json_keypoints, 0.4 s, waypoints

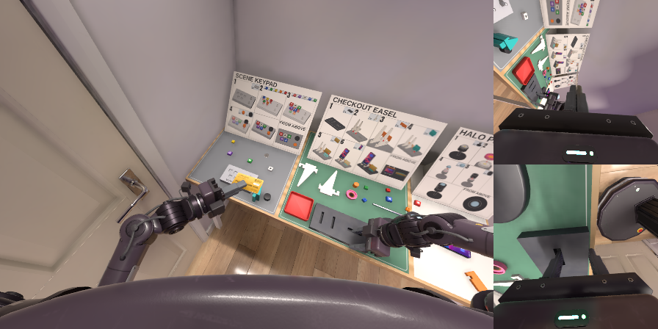R 312 -395 24, 15 31 -94, -90 44 0, 48. L 407 13 253, 50 -86 -9, 17 0 98, 0. Base. Head 0 54. Camera 127 -2 753, 58 0 -81, 0 -100 0
{"right": {"points": [294.0, -432.4, 136.3, 342.5, -410.1, 23.5, 281.0, -380.3, 23.7]}, "left": {"points": [346.7, 116.2, 264.1, 408.7, 13.0, 263.3, 405.2, 13.0, 243.6]}, "base": [0.0, 0.0, 0.000], "head": [0.002, 0.948]}

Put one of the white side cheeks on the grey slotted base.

{"right": {"points": [287.4, -428.2, 136.5, 333.0, -407.4, 23.6, 282.8, -377.7, 23.9]}, "left": {"points": [346.3, 116.6, 264.0, 408.3, 13.4, 263.7, 404.8, 13.3, 243.5]}, "base": [0.1, -0.1, 0.000]}
